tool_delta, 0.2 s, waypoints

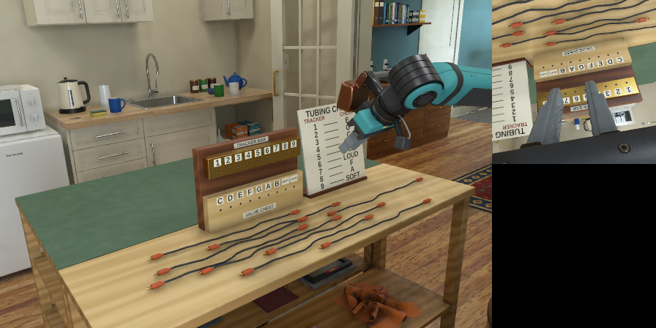R 232 272 973, -42 71 56, -79 2 -62, 26. Base. Camera 568, -1 30 95, 100 4 0

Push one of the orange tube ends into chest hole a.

R498507504502496505500
